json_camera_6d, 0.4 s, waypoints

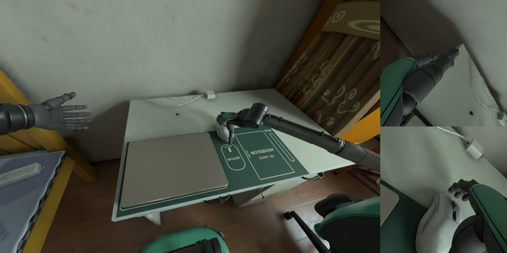R 161 21 607, -5 67 74, -19 -74 65, 96, tips 15 -26 115, 21 120 115, 4 120 117, -12 121 112, -29 117 92. L -330 -65 417, 75 -25 61, 62 -7 -78, 34, tips 69 -88 87, 32 -133 108, 6 -141 114, -21 -133 109, -46 -112 94. Base. Head -13 36. Camera 1219, 5 -68 -74
{"right": {"position": [0.161, 0.021, 0.607], "rotation": [-0.980, 0.113, -0.166, -0.195, -0.737, 0.648], "gripper": 0.096, "thumb": [0.015, -0.026, 0.115], "index": [0.021, 0.120, 0.115], "middle": [0.004, 0.120, 0.117], "ring": [-0.012, 0.121, 0.112], "little": [-0.029, 0.117, 0.092]}, "left": {"position": [-0.330, -0.065, 0.417], "rotation": [-0.236, -0.967, -0.100, 0.616, -0.069, -0.785], "gripper": 0.034, "thumb": [0.069, -0.088, 0.087], "index": [0.032, -0.133, 0.108], "middle": [0.006, -0.141, 0.114], "ring": [-0.021, -0.133, 0.109], "little": [-0.046, -0.112, 0.094]}, "base": [0.000, 0.000, 0.000], "head": [-0.225, 0.621]}

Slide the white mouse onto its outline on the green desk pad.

{"right": {"position": [0.161, 0.026, 0.613], "rotation": [-0.980, 0.113, -0.166, -0.195, -0.736, 0.648], "gripper": 0.096, "thumb": [0.015, -0.026, 0.115], "index": [0.021, 0.120, 0.115], "middle": [0.004, 0.120, 0.117], "ring": [-0.012, 0.121, 0.113], "little": [-0.028, 0.117, 0.092]}, "left": {"position": [-0.329, -0.065, 0.418], "rotation": [-0.236, -0.967, -0.100, 0.616, -0.069, -0.785], "gripper": 0.034, "thumb": [0.069, -0.088, 0.087], "index": [0.033, -0.134, 0.106], "middle": [0.006, -0.141, 0.114], "ring": [-0.021, -0.132, 0.109], "little": [-0.046, -0.111, 0.094]}, "base": [0.001, 0.000, 0.000], "head": [-0.225, 0.621]}
